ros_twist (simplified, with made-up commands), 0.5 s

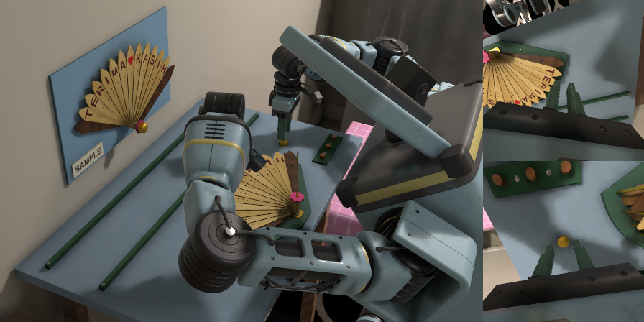R 500 -281 843, 0 0 -100, -8 100 0, 38. L 460 178 944, 0 -1 -100, 50 87 -1, 14. Base. Camera 45 1042 1700, 33 -75 -57, -91 -42 3

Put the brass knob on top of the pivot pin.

right_twist: {linear: {x: -0.001, y: -0.001, z: -0.021}, angular: {x: 0.00, y: 0.00, z: 0.00}}
right_gripper: {position: 0.038}
left_twist: {linear: {x: 0.000, y: 0.000, z: 0.000}, angular: {x: 0.00, y: 0.00, z: 0.00}}
left_gripper: {position: 0.014}
cmd_vel: {linear: {x: 0.000, y: 0.000}, angular: {z: 0.000}}
